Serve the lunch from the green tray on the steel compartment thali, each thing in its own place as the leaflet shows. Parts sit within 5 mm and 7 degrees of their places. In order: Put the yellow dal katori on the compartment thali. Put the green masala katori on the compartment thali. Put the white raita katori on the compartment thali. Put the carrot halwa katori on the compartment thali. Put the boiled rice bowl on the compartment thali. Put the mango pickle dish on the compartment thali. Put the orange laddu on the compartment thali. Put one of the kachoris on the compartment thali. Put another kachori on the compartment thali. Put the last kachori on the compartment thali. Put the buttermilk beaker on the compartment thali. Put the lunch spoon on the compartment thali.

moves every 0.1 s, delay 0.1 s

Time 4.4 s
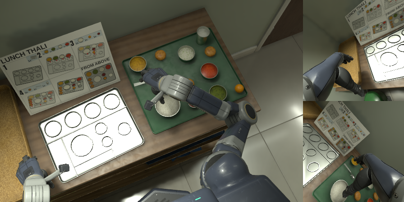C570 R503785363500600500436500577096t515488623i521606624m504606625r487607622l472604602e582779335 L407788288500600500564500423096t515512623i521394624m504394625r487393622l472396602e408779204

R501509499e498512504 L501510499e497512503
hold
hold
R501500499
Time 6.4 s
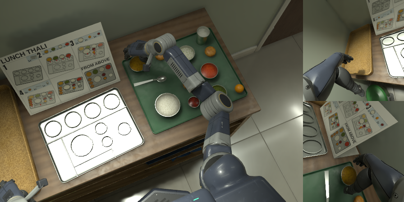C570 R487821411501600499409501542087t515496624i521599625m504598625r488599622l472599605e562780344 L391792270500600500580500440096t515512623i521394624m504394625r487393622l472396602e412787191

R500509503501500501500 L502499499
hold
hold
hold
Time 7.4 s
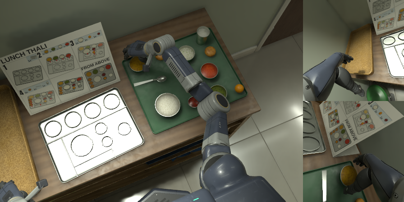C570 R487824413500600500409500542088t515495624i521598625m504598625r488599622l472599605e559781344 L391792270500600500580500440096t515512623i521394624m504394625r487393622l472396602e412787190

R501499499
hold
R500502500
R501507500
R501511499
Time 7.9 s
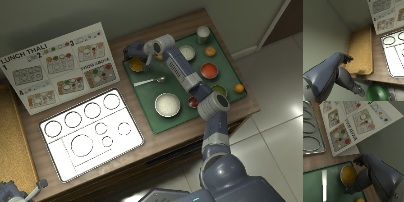C570 R487825413500600500409500542088t515495624i521598625m504598625r488599622l472599605e559781344 L391792270500600500580500440096t515512623i521394624m504394625r487393622l472396602e412787190

R501513499
R501513500
R501512500
R500508499
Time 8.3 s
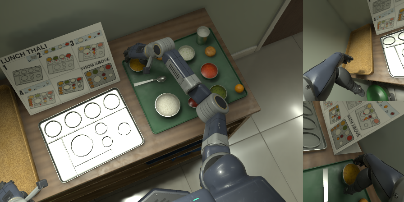C570 R487831413500600500409500542088t515495624i521598625m504598625r488599622l472599605e558783343 L391792270500600500580500440096t515512623i521394624m504394625r487393622l472396602e412787190

hold
hold
R501499499t500504500i500496500m500496500r500496500l500499501
Rt500512500i500488500m500488500r500488500l501492503
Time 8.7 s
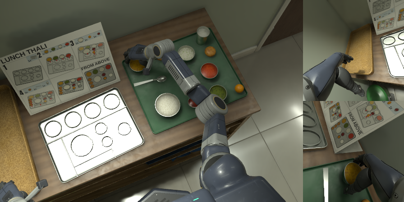C570 R487833413500600500409500542088t515495624i521598626m504598625r488599622l472599605e558784343 L391792270500600500580500440096t515512623i521394624m504394625r487393622l472396602e412787190

Rt500512500m500488500r500488500l501491504
Rt500511500i500489500m500488500r500488500l500488503
Rt500501500i500501500m500499500r500495500l500495501
Rt500506500i500499500
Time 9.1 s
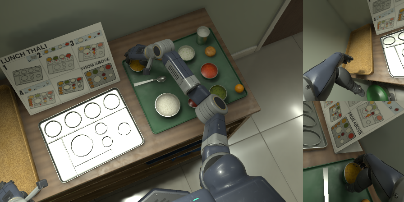C570 R487833413500600500409500542066t515505624i521587626m504587625r488584622l473586610e558784343 L391792270500600500580500440096t515512623i521394624m504394625r487393622l472396602e412787190

Rt500512500i500496500m500499499
Rt500514500i500494500m500497500
Rt500514500i500491500m500493500r500499500l500499500
R500497499r500498500l500498500
R500494499m500492499
R500485498m500493499r500498500
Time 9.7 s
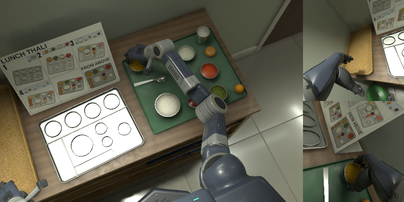C570 R487832413500600500409500542065t515508625i521587626m504588626r488583622l473584610e558784343 L391792270500600500580500440096t515512623i521394624m504394625r487393622l472396602e412787190

R500477495e506492504
R496473482
R490475468500499500500
R485486457
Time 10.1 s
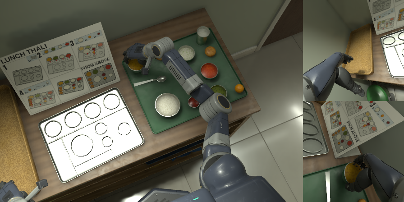C570 R485823408500600500409500541065t515507625i521587626m504587625r488582622l473584610e561783343 L391792270500600500580500440096t515512623i521394624m504394625r487393622l472396602e412787190

R480496452500499500500
R472499453e497510495
R465499458500499500500e488504499
R460500463e478500502
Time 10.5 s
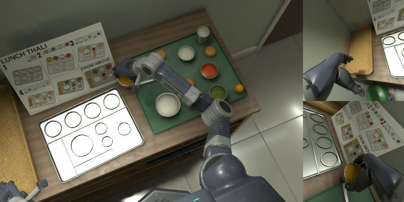C570 R474821388500600501408500540065t515507625i521587626m504587625r488582622l473584610e563788340 L391792270500600500580500440096t515512623i521394624m504394625r487393622l472396602e412787190

R456499468499499500500e472497504
R454499470500498500500e468495504
R454499471e466494502
R455499470500499501500e464494500
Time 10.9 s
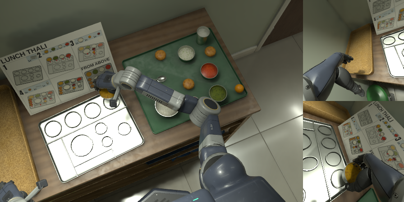C570 R454821374501600500408500538065t515507625i521587626m504587625r488582622l473584610e552787341 L391792270500600500580500440096t515512623i521394624m504394625r487393622l472396602e412787190

R455498470e463493498
R455498471e461491497
R455499471500499500500e459489494
R455499470e458489490
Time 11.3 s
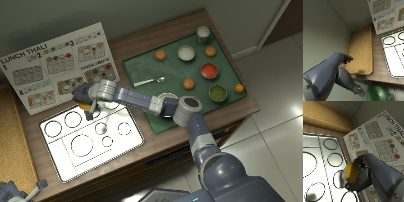C570 R433821362500600500407500538065t515507625i521587626m504587625r488582622l473584610e536784341 L391792270500600500580500440096t515512623i521394624m504394625r487393622l472396602e412787190

R455498470500499501500e458488487
R455498471e458487483
R456498472501499501500e457486479
R460499474e460485477
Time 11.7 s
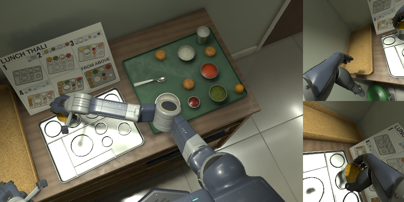C570 R412821349500600499407501536065t515507625i521587626m504587625r488582622l473584610e517778336 L391792270500600500580500440096t515512623i521394624m504394625r487393622l472396602e412787190

R466501477500499501500e465486477
R476505484
R486510490
R494514496
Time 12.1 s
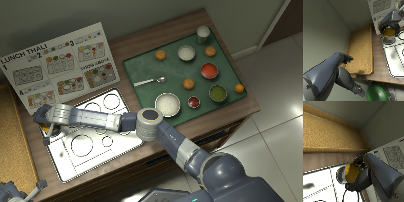C570 R397823340500600499406501535065t515507625i521587626m504587625r488582622l473584610e501773326 L390792269500600500580500441096t515512623i521394624m504394625r487393622l472396602e412787190

R499516499
R502510500
hold
hold
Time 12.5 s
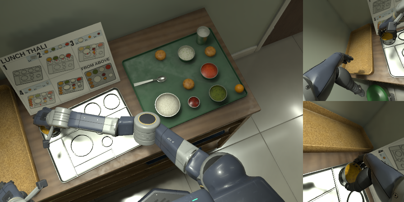C570 R396829340500600499406500535065t515507625i521587626m504587625r488582622l473584610e499774323 L391792270500600500580500440096t515512623i521394624m504394625r487393622l472396602e412787190

R502498500501500500500
hold
R502501499
R503505500
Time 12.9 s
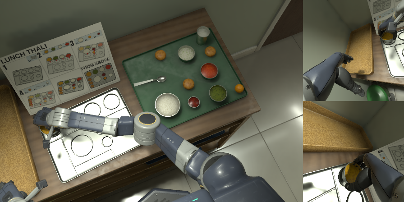C570 R396829340500600500406500535065t515507625i521587626m504587625r488582622l473584610e499774323 L391792269500600500580500440096t515512623i521394624m504394625r487393622l472396602e412787190

R503507500
R502507500
R502506500t500507500i499496500m501497500
Rt500499500i500499500m500499500r500499500
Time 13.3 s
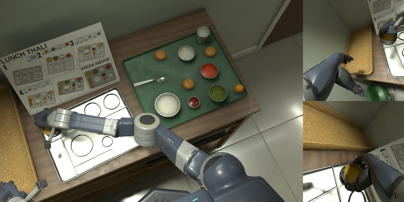C570 R396832340500600500406500535065t515507625i521587626m504587625r488582622l473584610e499775322 L391792270500600500580500440096t515512623i521394624m504394625r487393622l472396602e412787190

Rt500498500i500502500m500502500r500502500l500502500
Rt500498500i500503500m500503500r500503500l500503500
Rt500497500i500504500m500504500r500505500
Rt500492500i500508500m500508500r500512500l500511497
Rr500512500
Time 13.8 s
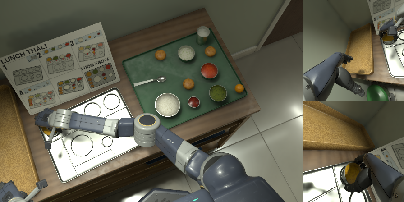C570 R396833340500600500406500535072t515503625i521591626m504591626r487586622l473587610e499776322 L391792269500600500580500440096t515512623i521394624m504394625r487393622l472396602e412787190

Rl500508497
Rl500503499
hold
R502494499
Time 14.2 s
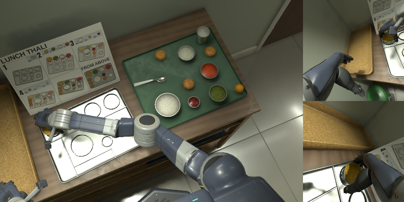C570 R396833340500600500406500535085t515497625i521596626m504597626r487597622l473597606e499775322 L391792269500600500580500440096t515512623i521394624m504394625r487393622l472396602e412787190

R503483500
R510476502t500499500i500502500m500501500r500502500l500502499
R521474504500498500500
R534480507500496500500m500501500
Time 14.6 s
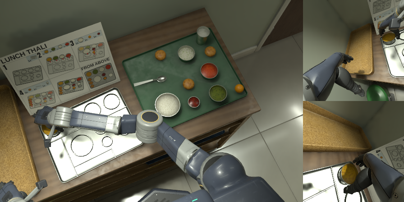C570 R399825340500600501406500535086t515496625i521598626m504597626r487598622l472598606e501775325 L391792269500600500580500440096t515512623i521394624m504394625r487393622l472396602e412787190

R545490510499494500500e541513527
R551498511499493499500e546516524
R553500511500493499500e547517518
R553500511500493499500e547517513
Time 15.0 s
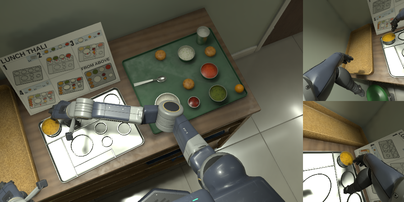C570 R418821345500600501403499526088t515496625i521598626m504598626r487599622l472599605e519780336 L391792270500600500580500440096t515512623i521394624m504394625r487393622l472396602e412787190

R553500511499493499500e546515508
R553500511499493499500e546514504
R553500511499494500500e545513501
R553501511499494499500e544512498
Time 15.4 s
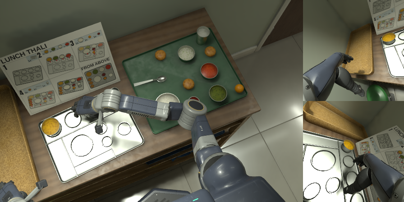C570 R441821349499600501401499516088t515496625i521598626m504598626r487599622l472599605e540788339 L391792269500600500580500440096t515512623i521394624m504394625r487393622l472396602e412787190

R553500512500493499500e541510495
R552500512500493499500e540508493
R552500511499493499500e539507490
R552500511499493499500e537507488
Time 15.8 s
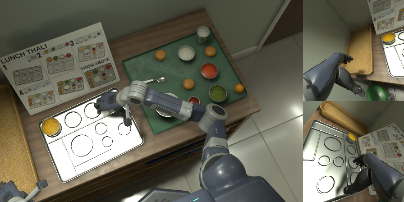C570 R464821354500600501400500507088t515496625i521598626m504598626r487599622l472599605e560793337 L391792270500600500580500440096t515512623i521394624m504394625r487393622l472396602e412787190

R553500511500493499500e535505487
R553500511500493500500e533504486
R552500512499494500500e530502485
R552500512499494499500
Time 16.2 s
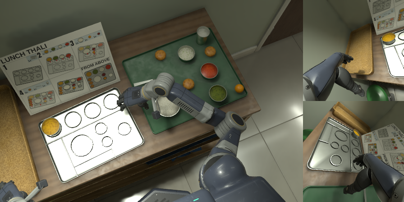C570 R487821359499600501400499497088t515496625i521598626m504598626r487599622l472599605e576796330 L391792270500600500580500440096t515512623i521394624m504394625r487393622l472396602e412787190

R552499511500493499500
R552500511500493500500
R552500511499494500500
R552499511499494499500e521493491
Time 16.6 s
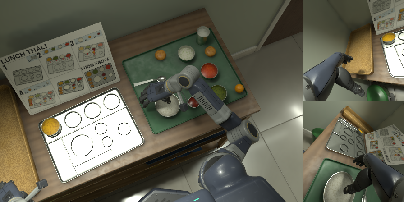C570 R510821363499600501401499487088t515496625i521598626m504598626r487599622l472599605e588797322 L391792270500600500580500440096t515512623i521394624m504394625r487393622l472396602e412787190

R552499512500493499500e520490493
R552500512500493499500e517491493
R551500511500494499500e515491495
R551499511500494500500e515489497
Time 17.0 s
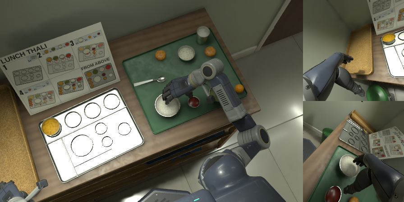C570 R533821368500600500403500477088t515496625i521598626m504598626r487599622l472599605e596794317 L391792270500600500580500440096t515512623i521394624m504394625r487393622l472396602e412787190

R551499511500494500500
R551499511500494499500
R551499511499493499500
R549499510500494499500
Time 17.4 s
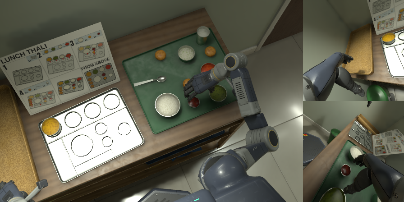C570 R553821373500600501405500469088t515496625i521598626m504598626r487599622l472599605e602789316 L391792270500600500580500440096t515512623i521394624m504394625r487393622l472396602e412787190

R545499509500494499500e509483505
R535503507500495500500e506485505
R520510504
R508511501
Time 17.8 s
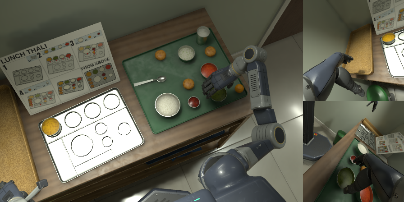C570 R574822377499600500408499460088t515496625i521598626m504598626r487599622l472599605e606783317 L391792270500600500580500440096t515512623i521394624m504394625r487393622l472396602e412787190

R502506499
R500501499500500499500
hold
hold
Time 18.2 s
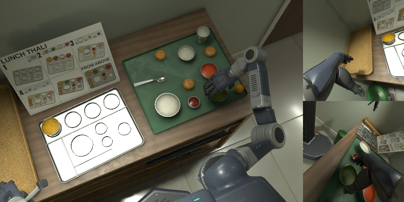C570 R575824377500600500408500460088t515496625i521598626m504598626r487599622l472599605e606783317 L391792270500600500580500440096t515512623i521394624m504394625r487393622l472396602e412787190

R500504499
R500509499
R499513499
R499514500
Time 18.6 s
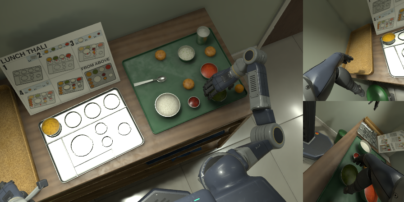C570 R575827377500600500408500460088t515496625i521598626m504598626r487599622l472599605e605784317 L391792270500600500580500440096t515512623i521394624m504394625r487393622l472396602e412787190

R500512500
R500510499
R500506498
hold
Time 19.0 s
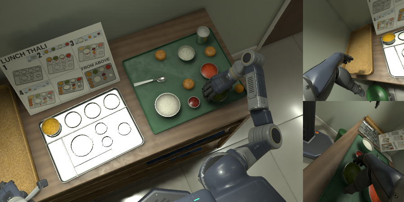C570 R575833377500600500408500460088t515496625i521598626m504598626r487599622l472599605e604786317 L391792270500600500580500440096t515512623i521394624m504394625r487393622l472396602e412787190

hold
Rt500503500i500497500m500496500r500497500l500499501
Rt500511500i500489500m500489500r500489500l500492503
Rt500511500i500489500m500489500r500489500l500491504
Rt500510500i500490500m500488500r500489500l500488503
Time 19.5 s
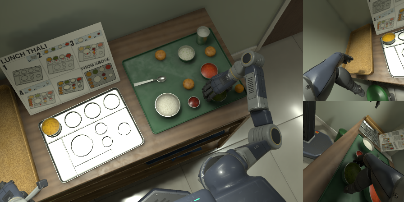C570 R575833377500600500408500460084t515497625i521596626m504596626r487597622l472599605e604786317 L391792270500600500580500440096t515512623i521394624m504394625r487393622l472396602e412787190

Rt500501500i500496500m500495500r500496500l500495501
Ri499500500m500500499r500495500l500496500
Rt500507500i500499500m500500499
Rt500514500i500496500m500498500
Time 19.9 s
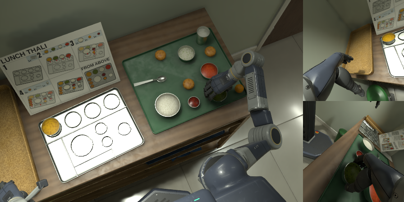C570 R575833377500600500408500460067t515504625i521586626m504586626r487585622l473585610e604786317 L391792270500600500580500440096t515512623i521394624m504394625r487393622l472396602e412787190

Rt500515500i500494500m500496500
R500497499i500492500m500494500
R500494499t500513499m500493499r500499500l500499500
R500485499i499491500
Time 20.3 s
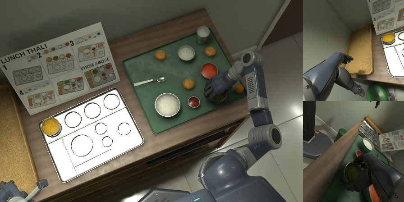C570 R575833377500600500408500460065t515508625i521587626m504588625r487583622l473584609e604786317 L391792270500600500580500440096t515512623i521394624m504394625r487393622l472396602e412787190

R498476498
R489468497e505491503
R478467495e503492504
R466477492500504500500
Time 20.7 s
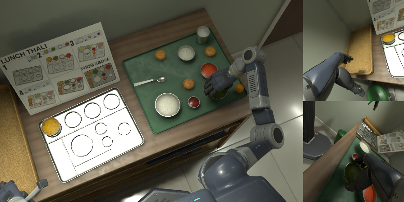C570 R573823377500600500408500460064t515508624i521587626m503587625r487582622l473583609e605783318 L391792270500600500580500440096t515512623i521394624m504394625r487393622l472396602e412787190

R455489490500508500500
R449496489500508500500
R447498489500507500500e488513502
R447499489500507501500e487511504
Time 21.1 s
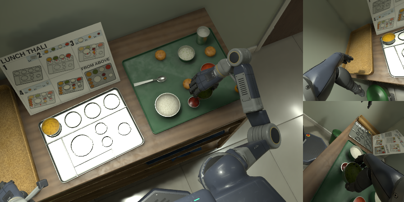C570 R554817374501600500405501468064t515508624i521587626m503587625r487582622l473583609e602787318 L391792270500600500580500440096t515512623i521394624m504394625r487393622l472396602e412787190

R447500488500507501500e486510505
R447500488500507501500e484509507
R447499489501507501500e482507510
R446499489501507501500e480505512
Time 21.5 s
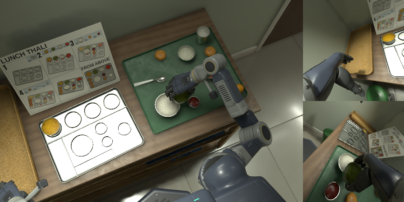C570 R530817370500600500402500479064t515508624i521587626m503587625r487582622l473583609e596791320 L391792270500600500580500440096t515512623i521394624m504394625r487393622l472396602e412787190

R446499489500507500500e478504514
R447499489500507500500e476503515
R447499489500507501500e475501516
R447499488501507501500e473499516
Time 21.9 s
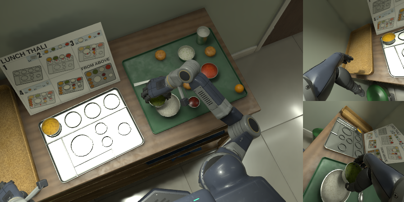C570 R506817366501600500401501490064t515508624i521587626m503587625r487582622l473583609e586793327 L391792270500600500580500440096t515512623i521394624m504394625r487393622l472396602e412787190

R447499488501507501500e470497517
R447499489500507501500e467495517
R447499490500507500500e464494516
R447499490501507500500e462493515
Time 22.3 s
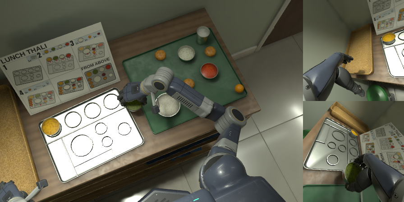C570 R481817361500600499400500500064t515508624i521587626m503587625r487582622l473583609e574792335 L391792270500600500580500440096t515512623i521394624m504394625r487393622l472396602e412787190

R447499490501507501500e460492513
R448499490501507501500e458491510
R448499490501507501500e456489507
R447499490501507501500e454488505
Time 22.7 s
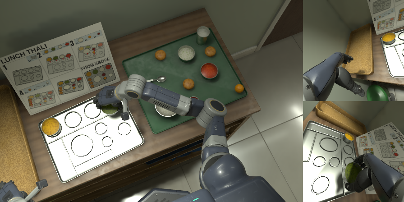C570 R457818357501600500401501511064t515508624i521587626m503587625r487582622l473583609e556788341 L391792270500600500580500440096t515512623i521394624m504394625r487393622l472396602e412787190

R447499490501507500500e452487501
R448498491501507500500e451486497
R450498492501507501500e453485493
R461502493501506501500e462489491
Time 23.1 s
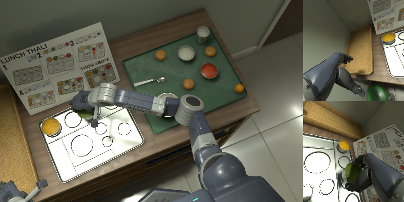C570 R433818353501600500402501521064t515508624i521587626m503587625r487582622l473583609e534782342 L391792270500600500580500440096t515512623i521394624m504394625r487393622l472396602e412787190

R472506495500505501500e473494491
R482513498e481499491
R489518499e488503492
R495520500501501500500
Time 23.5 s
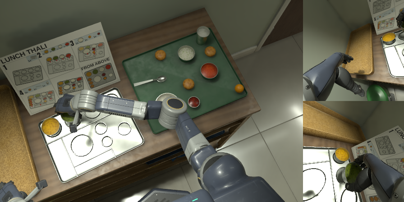C570 R418821350500600500404501528064t515508624i521587626m503587625r487582622l473583609e521779338 L391792269500600500580500440096t515512623i521394624m504394625r487393622l472396602e412787190

R500518500
R502510500t499513500i500492500m501494500
R502502500500500501500
hold
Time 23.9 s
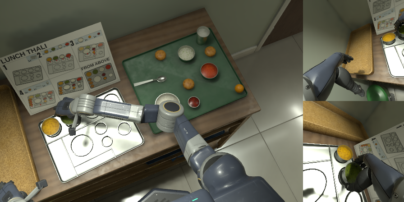C570 R417829350501600500404501529064t515508624i521587626m503587625r487582622l473583609e520781336 L391792270500600500580500440096t515512623i521394624m504394625r487393622l472396602e412787190

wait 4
R502499500
hold
hold
R502498500
hold
R502501500
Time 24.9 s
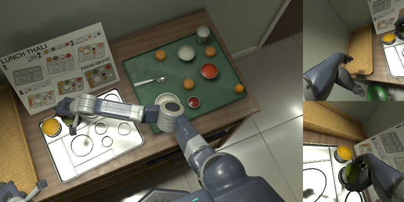C570 R417829350500600500404500529064t514507625i521587626m504587626r487582622l473583609e520782336 L391792270500600500580500440096t515512623i521394624m504394625r487393622l472396602e412787190

R502505499t501513499
R501508499
R501508500
R502506500t500507500i500496500m500497500
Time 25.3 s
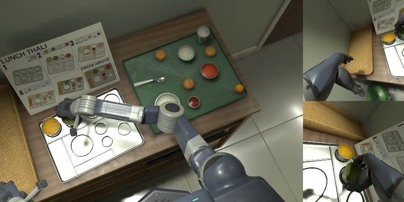C570 R417832350500600500404500528064t515508624i521587626m504587626r487582622l473583609e520783335 L391792270500600500580500440096t515512623i521394624m504394625r487393622l472396602e412787190

Rt499500500i500499500m500500501
Rt500498500i500502500m500502500r500502500l500502500
Rt500497500i500503500m500503500r500503500
Rt500497500i500504500m500504499r500505500
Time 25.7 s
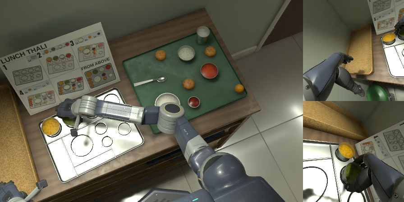C570 R417833350500600500404500528068t515506624i521588626m504589626r487583622l473584609e520783335 L391792269500600500580500440096t515512623i521394624m504394625r487393622l472396602e412787190

Rt500492500i500508500m500507499r500512500l500511497
Rm500506500r500512500l500512497
hold
Rm500502500
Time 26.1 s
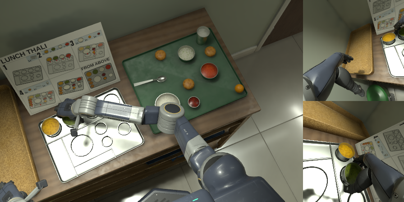C570 R417833350500600500404500529083t515498624i522596626m504596626r487595622l472596607e520783335 L391792269500600500580500440096t515512623i521394624m504394625r487393622l472396602e412787190

Rl500501499
R501493500
R502483500
R508476504t500498500i499502500m500501500r500502500l499504498
R518474510500501500500
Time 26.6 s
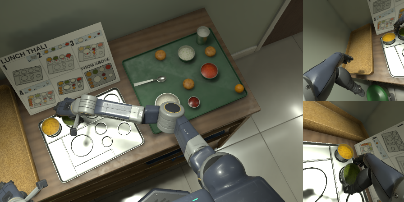C570 R417831350500600500404500529085t515497624i522596626m504597625r487597622l473594607e520782336 L391792270500600500580500440096t515512623i521394624m504394625r487393622l472396602e412787190

R530480517500503500500m500501500e524497513
R539490523500505500500e532502512
R544497527500506500500e535507509
R545499528500506500500e536509506
